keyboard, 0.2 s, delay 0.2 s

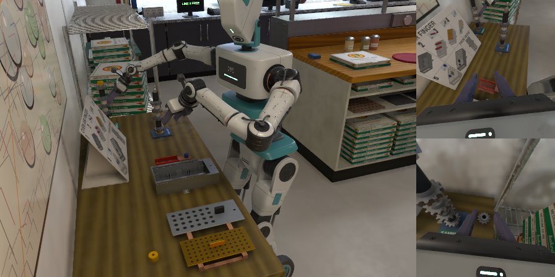R -618 712 1837, -68 70 -20, -28 0 96, 50. L -176 582 1305, -46 71 53, 76 0 65, 50. Base. Camera 818, -1 46 89, 100 3 0

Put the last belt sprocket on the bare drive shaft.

R> f4
